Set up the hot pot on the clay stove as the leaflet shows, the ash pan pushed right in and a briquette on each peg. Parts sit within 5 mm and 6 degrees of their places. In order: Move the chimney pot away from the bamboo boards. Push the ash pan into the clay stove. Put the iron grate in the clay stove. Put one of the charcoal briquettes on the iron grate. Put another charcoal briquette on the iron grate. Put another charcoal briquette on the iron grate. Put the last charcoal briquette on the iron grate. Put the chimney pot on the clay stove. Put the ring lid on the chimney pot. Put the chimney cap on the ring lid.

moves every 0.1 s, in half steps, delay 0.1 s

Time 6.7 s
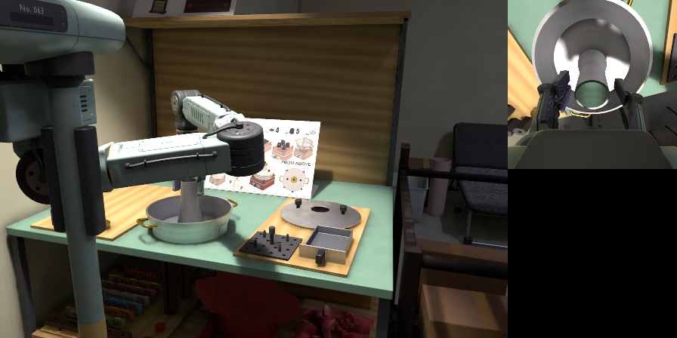C514 R454589538500600500580500440074e495543458

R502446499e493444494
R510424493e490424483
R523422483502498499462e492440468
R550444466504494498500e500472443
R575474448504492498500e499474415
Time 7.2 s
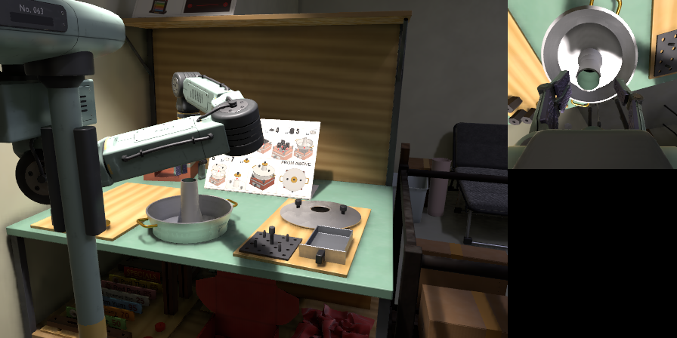C514 R457574536501600501580500440073e493530455

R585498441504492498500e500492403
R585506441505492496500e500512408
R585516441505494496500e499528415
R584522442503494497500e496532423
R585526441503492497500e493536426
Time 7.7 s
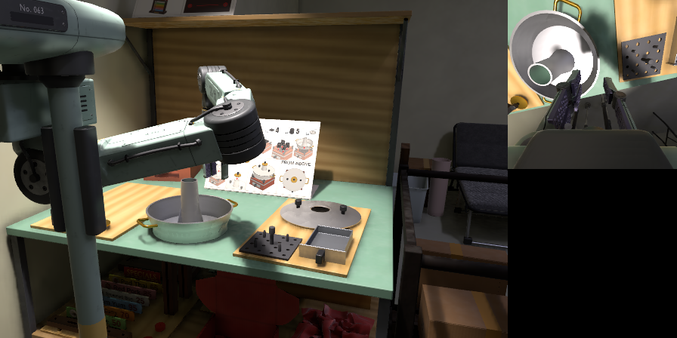C514 R478573521503600506584501446036e493531431

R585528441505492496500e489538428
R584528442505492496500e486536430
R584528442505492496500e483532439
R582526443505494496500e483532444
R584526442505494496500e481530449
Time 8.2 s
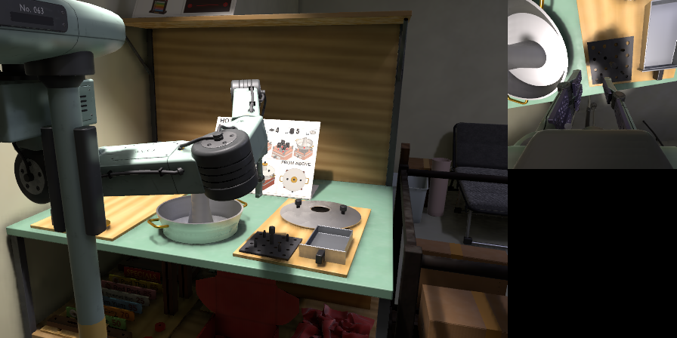C514 R501580505505599510588500453036e490541411

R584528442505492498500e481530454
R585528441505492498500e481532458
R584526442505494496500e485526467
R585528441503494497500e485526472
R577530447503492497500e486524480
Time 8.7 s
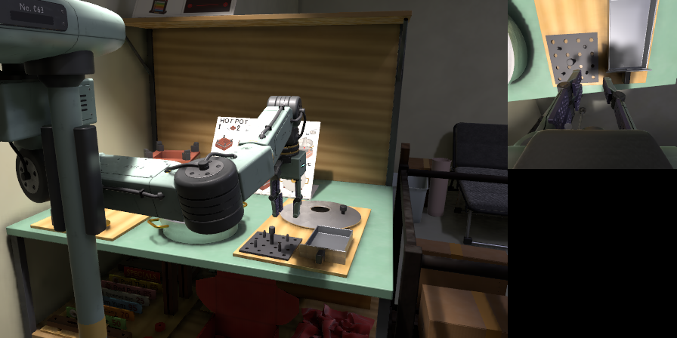C514 R524587489506599516591501459036e485549399

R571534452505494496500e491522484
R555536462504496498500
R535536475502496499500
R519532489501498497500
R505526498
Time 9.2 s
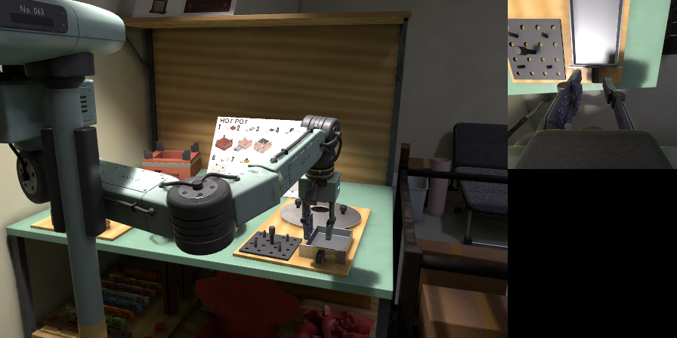C514 R540596477506598519593501464036e482556396

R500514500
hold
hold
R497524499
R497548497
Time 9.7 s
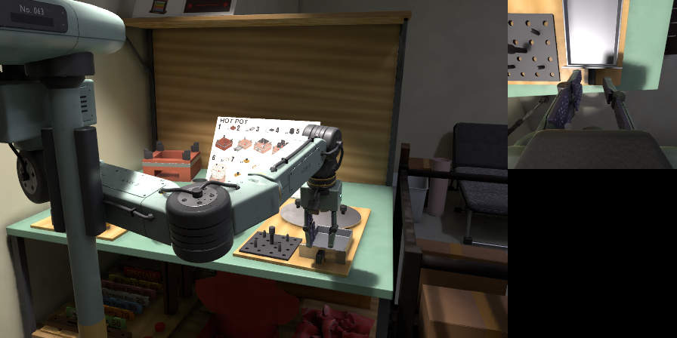C514 R541600477507598519593500464036e482558395

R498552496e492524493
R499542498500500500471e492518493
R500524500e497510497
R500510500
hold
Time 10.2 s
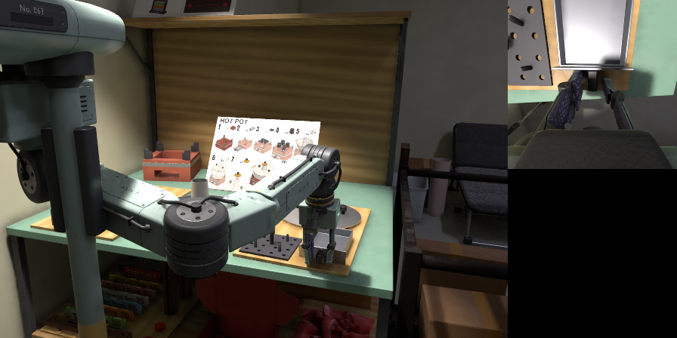C514 R541611476507598519593500464032e481563394

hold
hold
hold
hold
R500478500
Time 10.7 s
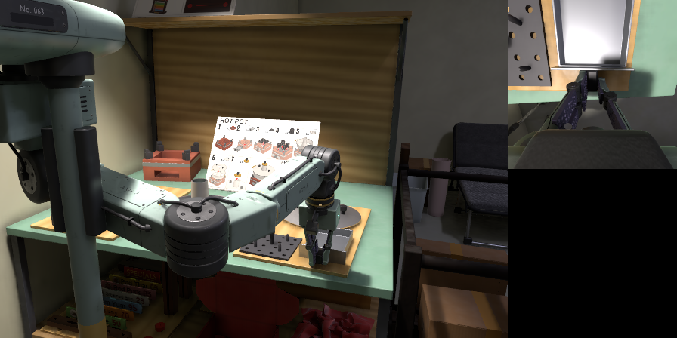C514 R541611476507598519593500464016e481563394

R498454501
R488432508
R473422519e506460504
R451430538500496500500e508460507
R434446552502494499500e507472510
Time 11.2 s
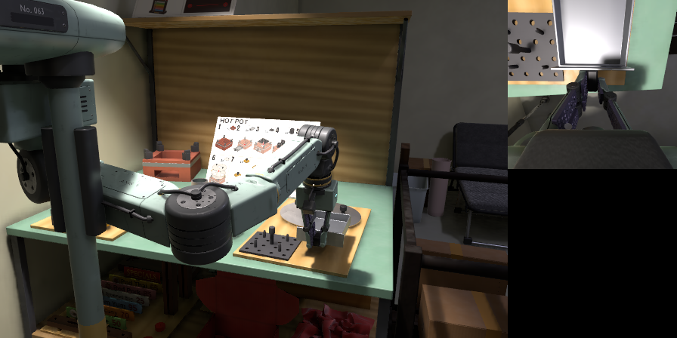C514 R538598478508598519593500464016e482557395

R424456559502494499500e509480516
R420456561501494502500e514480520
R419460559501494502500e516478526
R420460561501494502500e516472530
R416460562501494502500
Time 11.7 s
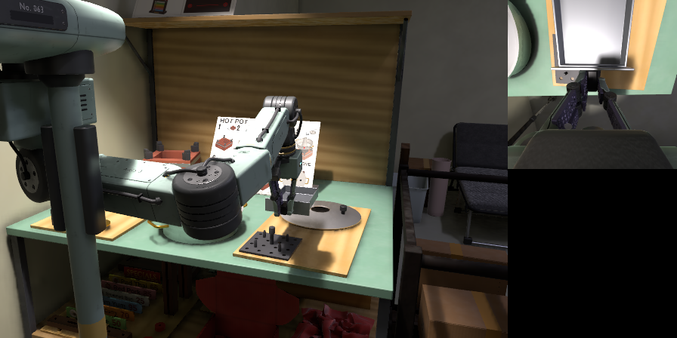C514 R518585494507598519595499469016e485550400

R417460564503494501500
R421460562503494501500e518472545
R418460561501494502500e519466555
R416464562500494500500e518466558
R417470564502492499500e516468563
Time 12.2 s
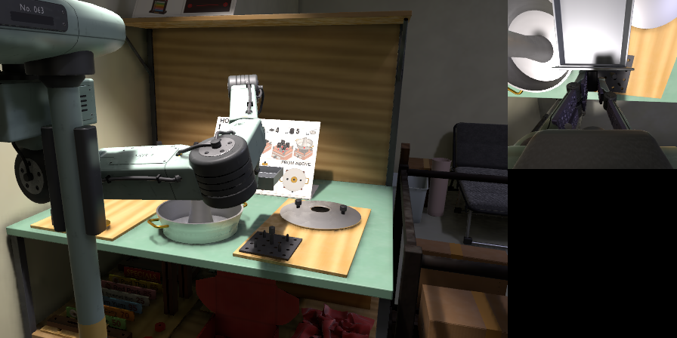C514 R496575511506598520596500474016e490541412

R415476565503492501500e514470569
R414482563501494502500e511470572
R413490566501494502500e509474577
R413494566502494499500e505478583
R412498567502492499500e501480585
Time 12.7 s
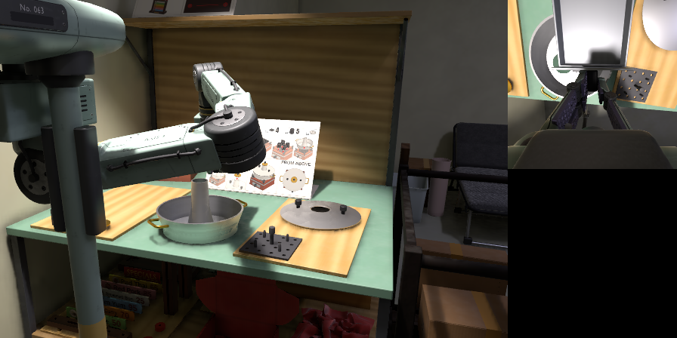C514 R473569528504598519598500479016e494532432

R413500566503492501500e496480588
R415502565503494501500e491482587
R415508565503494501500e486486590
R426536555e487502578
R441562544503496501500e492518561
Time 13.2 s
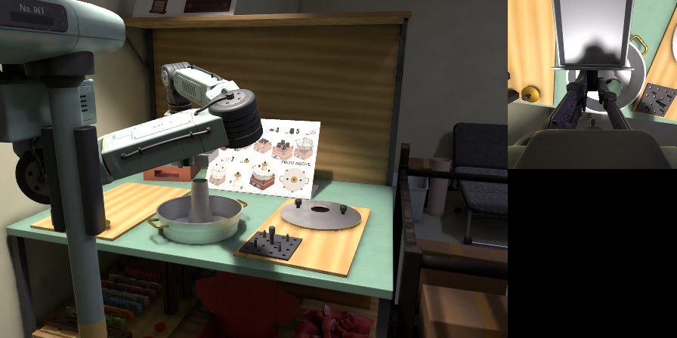C514 R449570546503598520599499486016e492527457

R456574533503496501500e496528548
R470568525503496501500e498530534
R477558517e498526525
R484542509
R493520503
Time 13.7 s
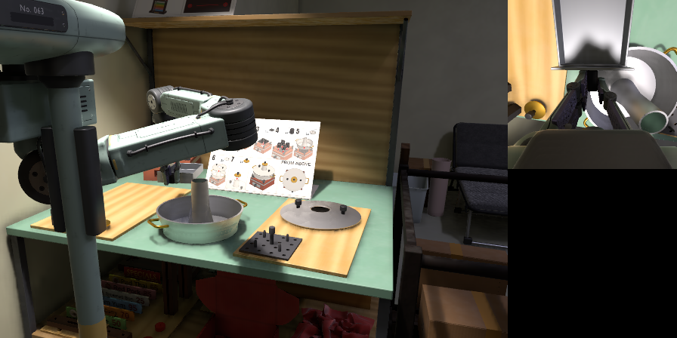C514 R438587555503598520599500488016e490532470

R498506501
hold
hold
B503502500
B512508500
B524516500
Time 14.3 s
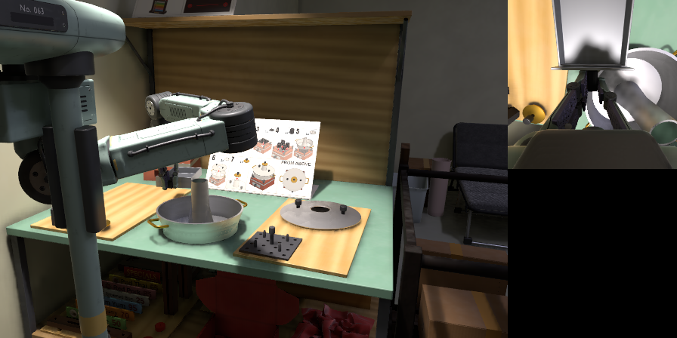C514 R437590556502598521599500489016e490534472

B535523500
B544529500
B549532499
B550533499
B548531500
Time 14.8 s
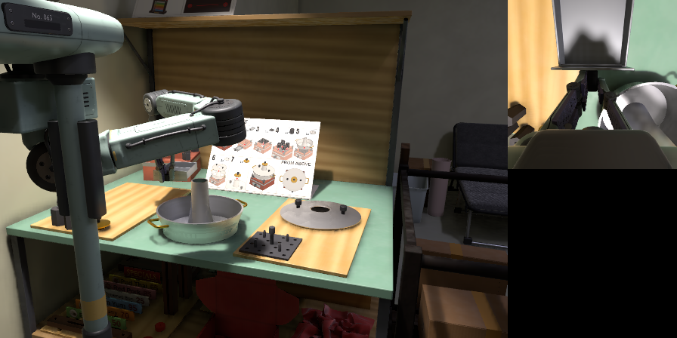C514 R429590578502598521599500488016e483534493

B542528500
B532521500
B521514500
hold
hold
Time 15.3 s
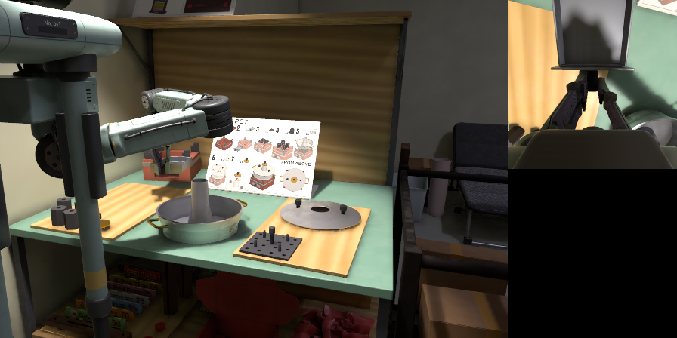C514 R422590601503598520599500488016e475534516

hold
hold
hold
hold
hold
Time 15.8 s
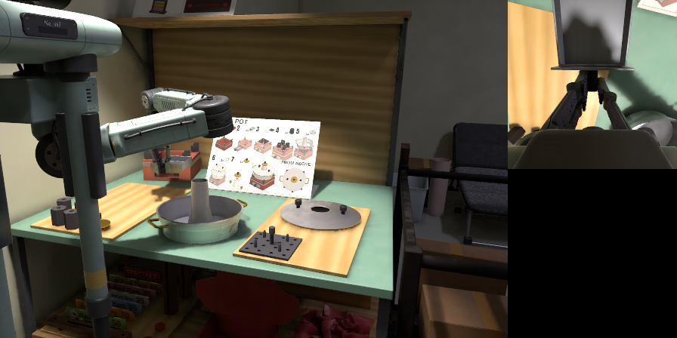C514 R422590600502598521599500488016e475534516

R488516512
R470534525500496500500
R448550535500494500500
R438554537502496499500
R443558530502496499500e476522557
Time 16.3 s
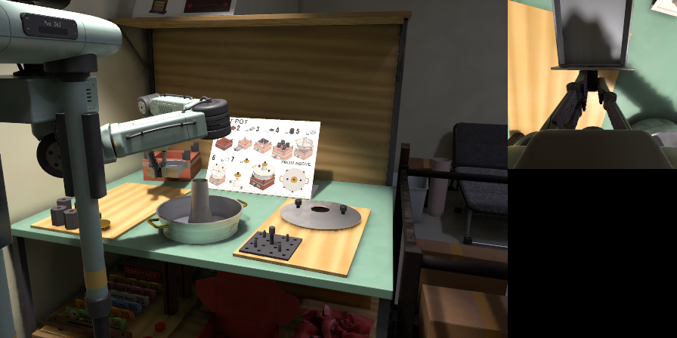C514 R416596605502598520600500491016e473537524

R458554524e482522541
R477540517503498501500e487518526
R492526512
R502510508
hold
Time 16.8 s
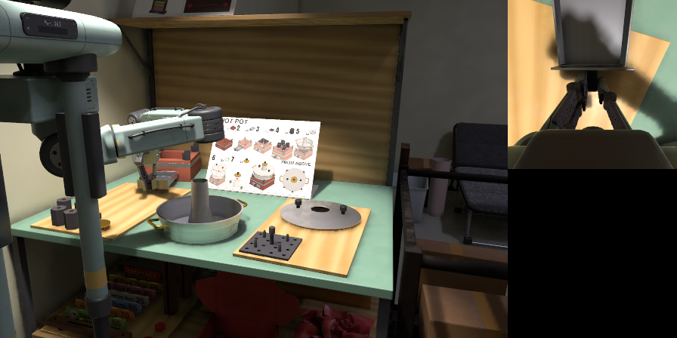C514 R406609612502598521600500493016e468542534

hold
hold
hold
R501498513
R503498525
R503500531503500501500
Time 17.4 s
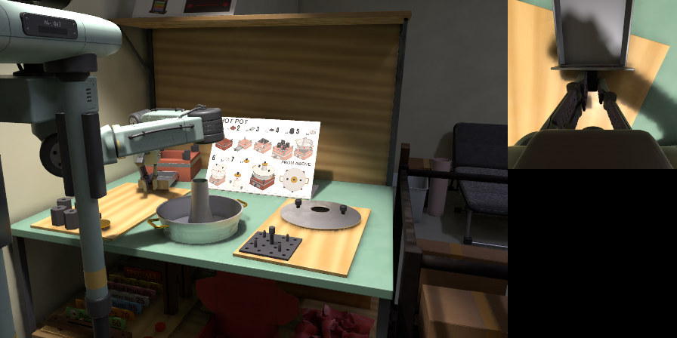C514 R407609614501598521600500493016e468543535

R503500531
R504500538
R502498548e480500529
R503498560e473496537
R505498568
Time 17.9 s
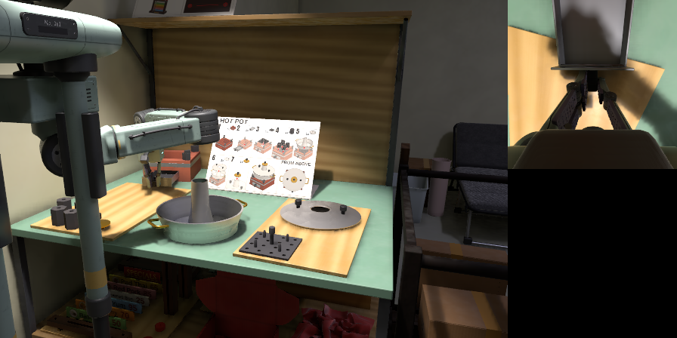C514 R407609625501598521600501493016e464544540

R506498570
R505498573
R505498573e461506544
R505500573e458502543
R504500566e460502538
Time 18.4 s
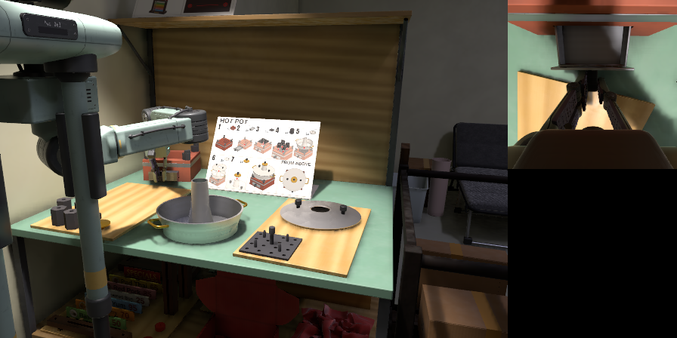C514 R409609644501598521600501493016e455546552

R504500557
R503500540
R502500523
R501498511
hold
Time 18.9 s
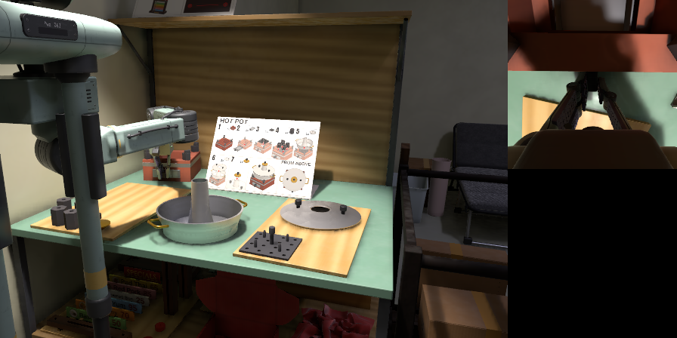C514 R410610655501598521600501493016e447547559

hold
R502498504500500500514
hold
R502498504502500499500
hold
hold
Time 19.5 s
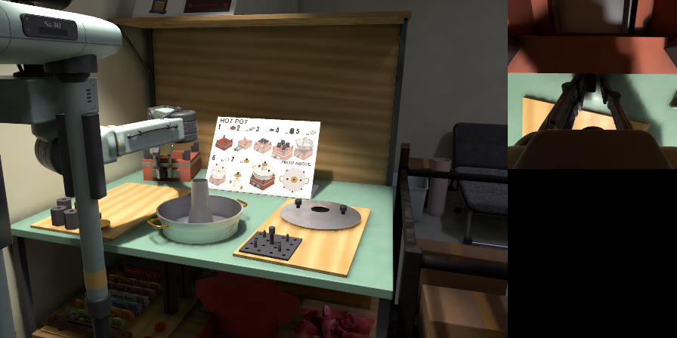C514 R410609655501598521600500493029e446547560

hold
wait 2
R497482479
R498460457
R511442442498496501500e540462462
R526436437494492501506
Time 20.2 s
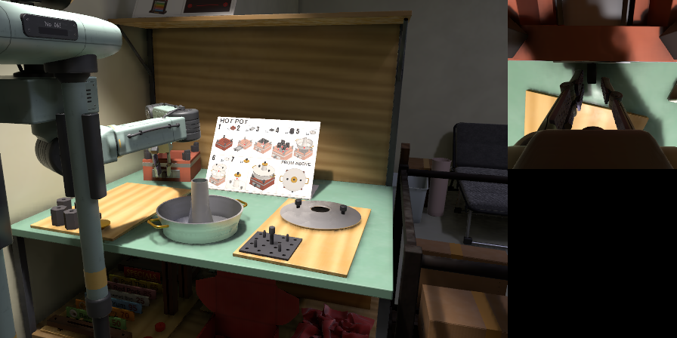C514 R410605651501598522600500493030e450545557

R546446426489488501500
R559462414487484500500
R566472408485482500500e553482432
R566474408485482500500e546480433
R566476408484482499500
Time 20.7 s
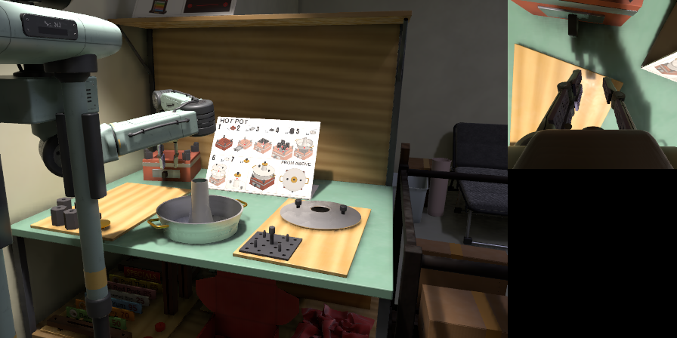C514 R422593630499599514600500505036e463538541

R568476408484482499500
R566476408484482499500
R566476408483482497500e529482429
R568476408485480496500e525480429
R568476408485480496500e521480426
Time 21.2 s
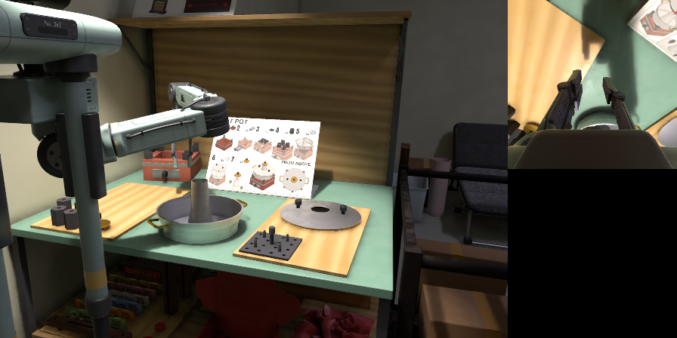C514 R439586606500600501598500521036e473534522

R568476408485482496500e519484425
R566474408485482496500e512476426
R566476408485482496500e503456424
R566476408484482494500e499454421
R568476408486482493500e498470424
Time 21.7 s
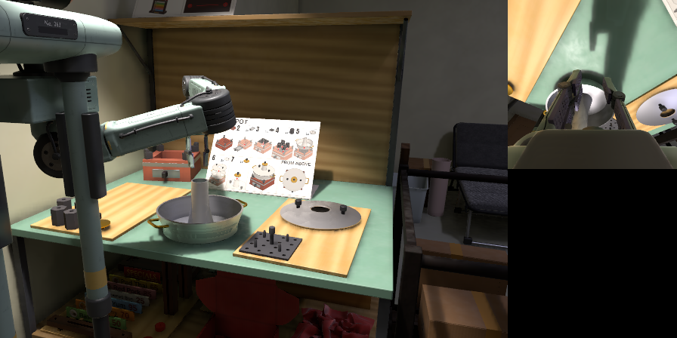C514 R456579582504599490593500538036e477527501

R566478408487482495500e498484424
R566486408486482493500e496490425
R567492410486482493500e495494426
R569504409488482492500e492500425
R568512408487482491500e487498424
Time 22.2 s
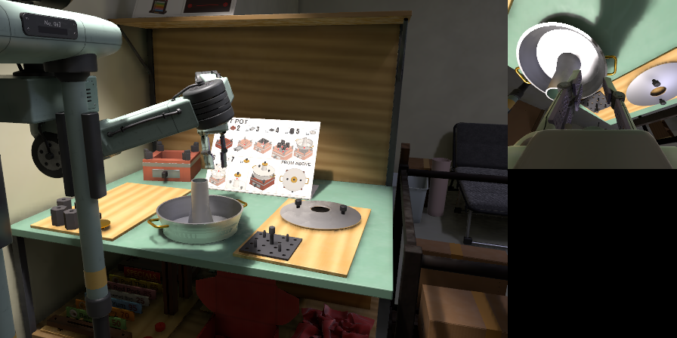C514 R474575557513597480585500553036e476523480

R566520408487482491500e476476423
R567522410488482492500e472476425
R565524411490482492500e475494426
R565526411490482492500e476506428
R566524413491482489500e473510431
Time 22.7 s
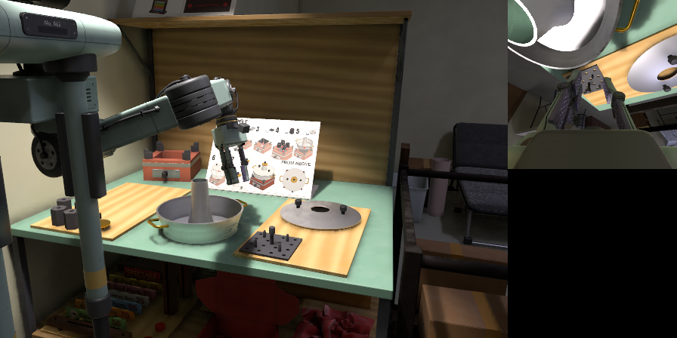C514 R492580533524593473575500567036e470520459

R566526413491482489500e470510430
R564528414491482489500e469510437
R558530421491484491500e474528437
R545534440494488492500e482536451
R532538459497492493500
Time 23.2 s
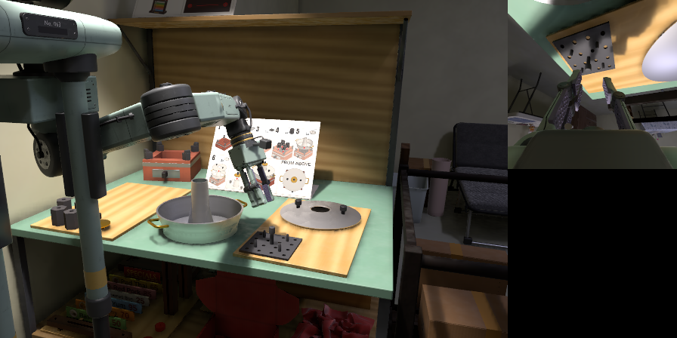C514 R509587510536588470563500578036e462525441

R515534480498496496500
R504526494
R500514500
hold
hold
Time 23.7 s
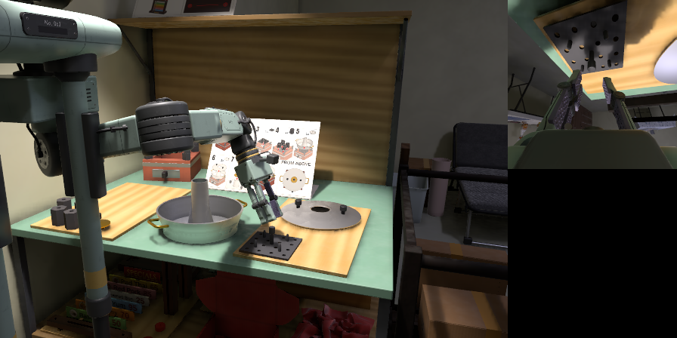C514 R513595504540587470560500580036e461530437

hold
R499526498
R499550498
R499550498500498500500
R500540500500498500471
R500522500
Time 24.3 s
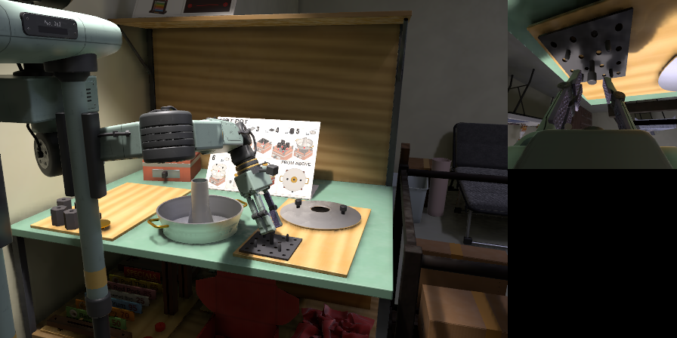C514 R513603503540587471559500581036e462534436

R500510500
hold
hold
hold
hold
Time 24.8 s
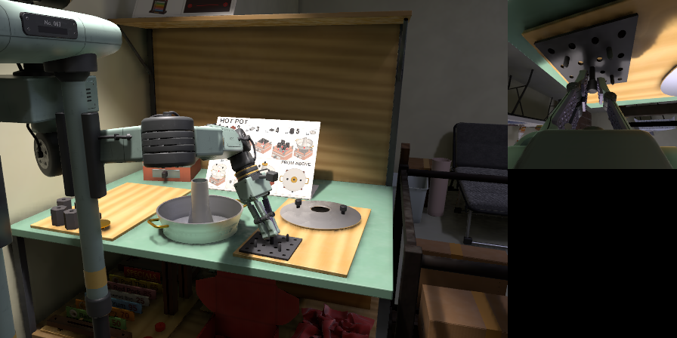C514 R513606503540587471559500581015e462536436

hold
R499476503e497480503
R496452506
R489424520499494498500
R478412539499488498500
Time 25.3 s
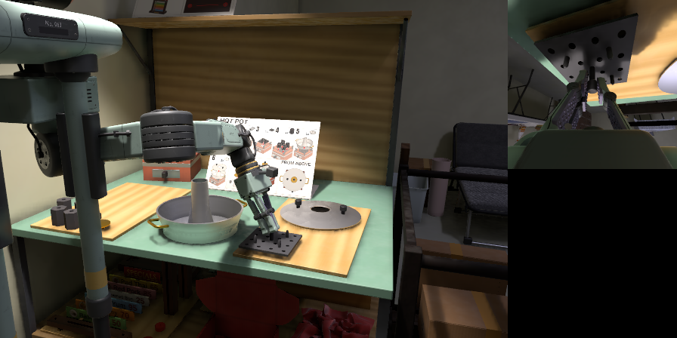C514 R513602504540587471559500581015e462533437

R467410559499484498500
R461422573499480498500e510458537
R456434582499476498500e514462544
R451442586500474500500e516468550
R449446591500474500500e520474554
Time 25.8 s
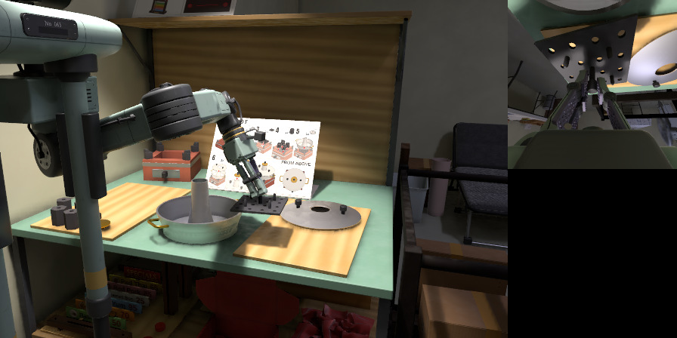C514 R504581520545587477545500589015e464522445

R449450591502474499500e518472560
R449452591502472499500e516474563
R448452592499472498500e521488570
R448456594499472498500
R447462597502472499500e523502580
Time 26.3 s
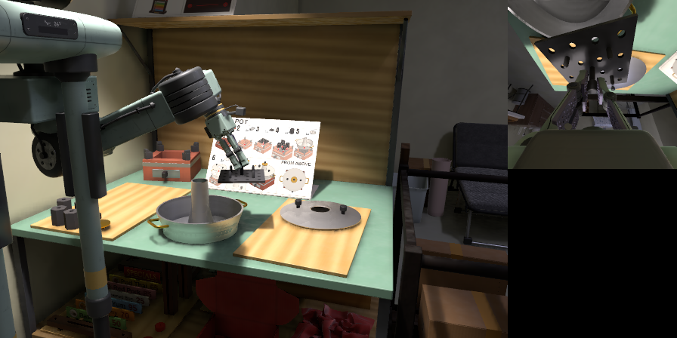C514 R490568545549587489521500598015e469516461

R447470595502472499500
R445476596500472500500
R445480600500470500500
R445482600502470499500
R444484598502470499500e494490582
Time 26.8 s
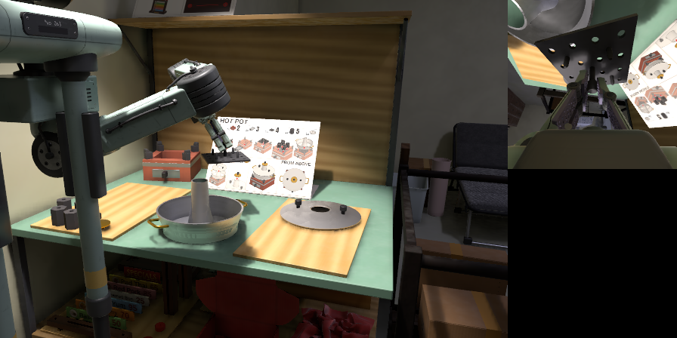C514 R476561571550587502495501600015e473516484

R442482599502470499500e488490585
R443482601502470499500e485492584
R446484597502472499500e482494581
R446482597502472499500e479498580
R444482598502470499500e477502579
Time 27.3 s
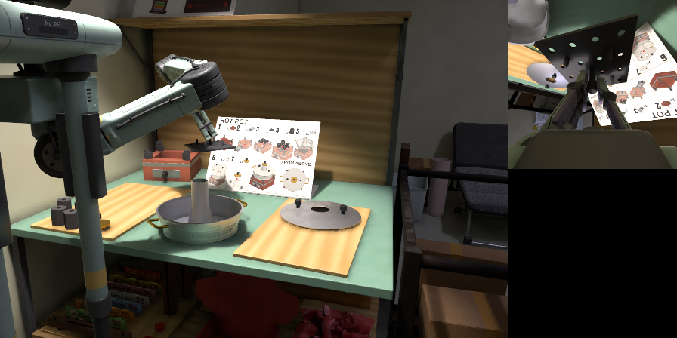C514 R461558599547587516468500595015e471514508

R444484598500470500500e471500577
R444484598502470499500e467500577
R444482598502470499500e466508575
R446482597502470499500e469530580
R444484598502470499500
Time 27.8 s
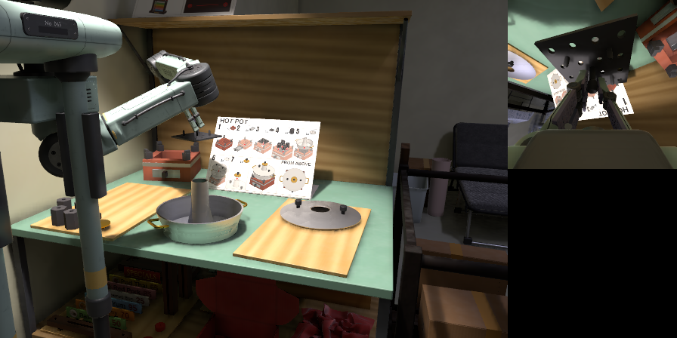C514 R446555625541587528443501582015e463515529

R443488601502470499500
R446496597502472499500
R446504597503472501500
R446518597504472500500
R448526592504472498500e444524556
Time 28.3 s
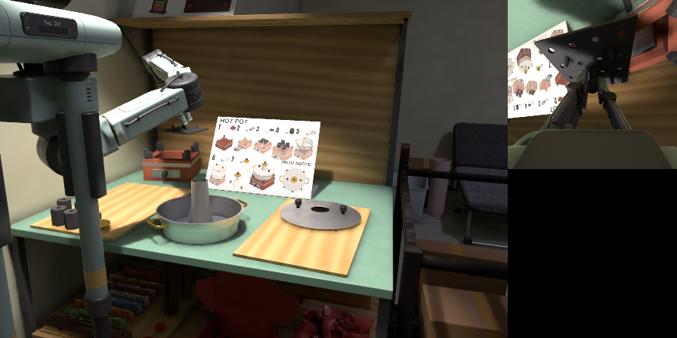C514 R431554653532587537423501564015e450522550

R449534591502472499500e439526554
R448536592502472499500e433530555
R451542586502474499500e431534551
R456544577504476498500e433534546
R467548559504482498500e449532532
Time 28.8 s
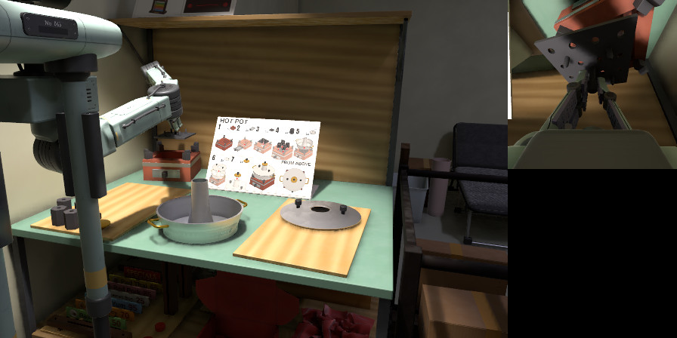C514 R417565678521587544409501542015e432530566

R480546538502488499500e467528519
R493534519e488520508
R502522504e504512500
R504508498503500501500e512508497
Re506502499
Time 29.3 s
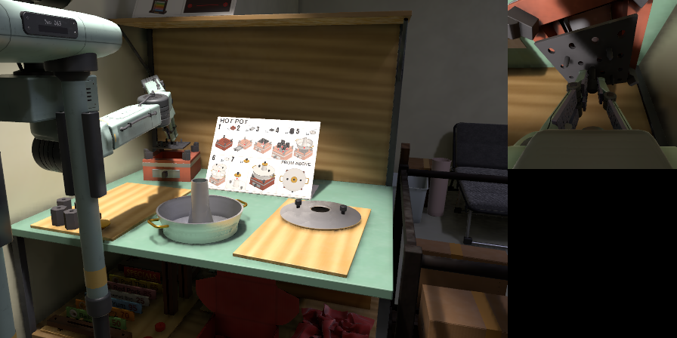C514 R412577687517587547406501533015e424537572

hold
hold
hold
hold
R501492497
hold
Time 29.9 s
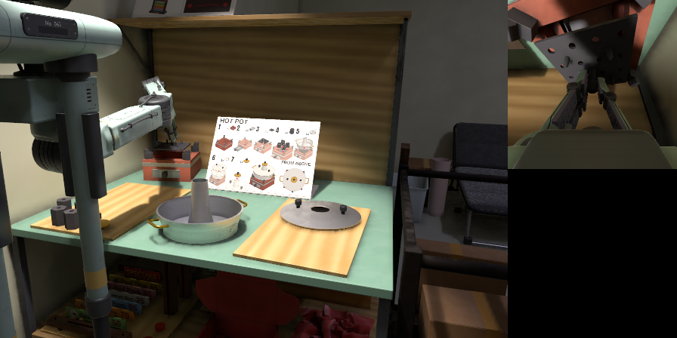C514 R412577687517587547406500533015e424538572

hold
hold
R501508497500500500500
R503522497498498501500
R503536497
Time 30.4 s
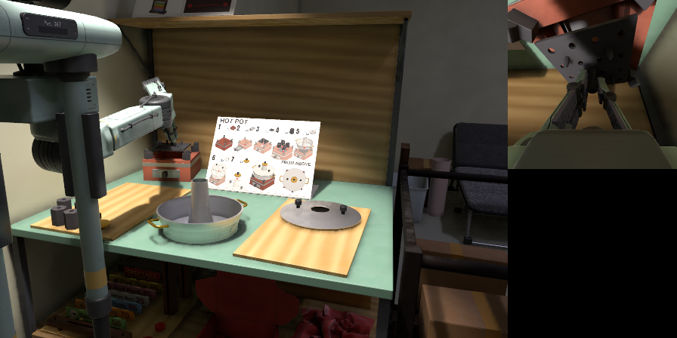C514 R412579687516587547406500533015e425538571

R501542497
R499546498
R497542499500500500500
R499534498e503512501
R499524498e503506501
